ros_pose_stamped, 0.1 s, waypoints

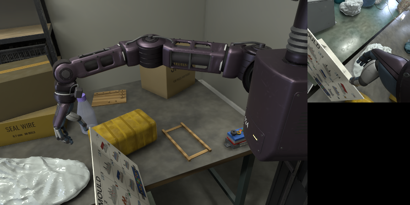R 613 -98 313, -38 -11 -92, 76 52 -38, 46, tips 12 10 104, 18 68 105, 3 69 105, -10 69 102, -23 68 93. Base. Camera 326 431 741, 6 -85 -52, -100 -3 -7
pose: {position: {x: 0.6129, y: -0.0981, z: 0.3134}, orientation: {x: -0.469, y: -0.859, z: 0.143, w: 0.145}}
gripper: {position: 0.0455}
thumb: {thumb_x: 0.0125, thumb_y: 0.0103, thumb_z: 0.1042}
index: {index_x: 0.0179, index_y: 0.0684, index_z: 0.1053}
middle: {middle_x: 0.0033, middle_y: 0.0685, middle_z: 0.1052}
ring: {ring_x: -0.0105, ring_y: 0.0692, ring_z: 0.1020}
little: {little_x: -0.0227, little_y: 0.0684, little_z: 0.0934}
base: {forward: 0.0000, left: 0.0000, turn_left: 0.000}

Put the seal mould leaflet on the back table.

pose: {position: {x: 0.6125, y: -0.0980, z: 0.3136}, orientation: {x: -0.475, y: -0.857, z: 0.139, w: 0.145}}
gripper: {position: 0.0452}
thumb: {thumb_x: 0.0121, thumb_y: 0.0104, thumb_z: 0.1042}
index: {index_x: 0.0178, index_y: 0.0684, index_z: 0.1053}
middle: {middle_x: 0.0032, middle_y: 0.0689, middle_z: 0.1051}
little: {little_x: -0.0227, little_y: 0.0704, little_z: 0.0914}
base: {forward: -0.0559, left: 0.0278, turn_left: 0.125}
